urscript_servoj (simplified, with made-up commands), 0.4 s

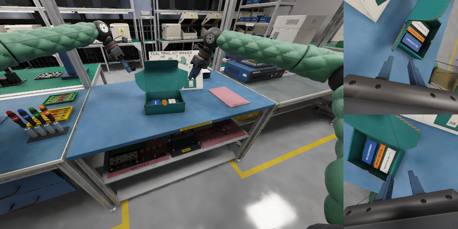R joints 104 52 -91 101 105 -77 14, 812 -230 191, 16 32 -93, 59 -79 -17, 36. L joints 107 38 -98 81 126 -80 -27, 884 138 224, -9 -45 -89, -92 -30 25, 35. Torso joints 465. Base. Head -8 38. Camera 148 -13 456, 77 -11 -62, -14 -99 0
right: servoj([1.8075, 0.9152, -1.5884, 1.7693, 1.8301, -1.3432, 0.2424])
right: rq_move(172)
left: servoj([1.8723, 0.6583, -1.7025, 1.4105, 2.2008, -1.4012, -0.4712])
left: rq_move(173)
set_torso([0.465])
set_base([0.000, 0.000, 0.0000])
set_head([-0.1390, 0.6630])

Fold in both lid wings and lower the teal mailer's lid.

right: servoj([1.7571, 0.8250, -1.4978, 1.5020, 2.0272, -1.4880, -0.4235])
left: servoj([1.8048, 0.5265, -1.6359, 1.1495, 2.2721, -1.6254, -0.8659])
set_base([0.000, 0.000, -0.0009])
